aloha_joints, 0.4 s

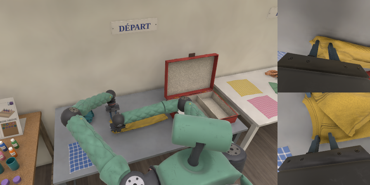R joints 79 11 -95 100 -125 86 91, 728 184 18, 38 0 -93, 0 -100 0, 30. L joints 96 28 -118 74 -63 83 -141, 863 178 18, -37 -1 -93, 0 -100 1, 31. Torso joints 621. Base. Camera -269 357 1192, 74 -26 -62, -32 -95 1
[1.677, 0.484, -2.061, 1.294, -1.094, 1.457, -2.463, 0.28, 1.381, 0.200, -1.651, 1.745, -2.173, 1.493, 1.591, 0.28, 0.621, 0.000, 0.000, 0.000]

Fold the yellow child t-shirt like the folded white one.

[1.673, 0.477, -2.060, 1.291, -1.095, 1.456, -2.458, 0.17, 1.377, 0.209, -1.649, 1.747, -2.171, 1.484, 1.586, 0.18, 0.620, 0.000, 0.000, 0.000]
